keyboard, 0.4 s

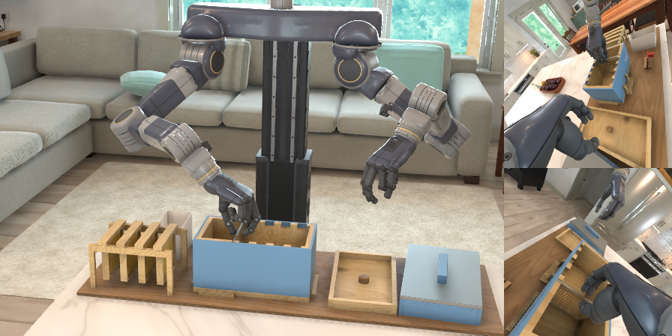R -18 653 1550, 8 100 -3, 98 -8 -17, 16, tips 15 32 124, 23 62 126, 6 62 125, -10 41 65, -22 39 59. L 299 578 1580, 0 100 0, 82 0 57, 32, tips 15 -23 124, 24 -70 125, 7 -71 125, -10 -40 66, -22 -39 60. Base. Camera 792, 0 31 95, 100 -1 0

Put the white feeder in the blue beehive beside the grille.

R> r34
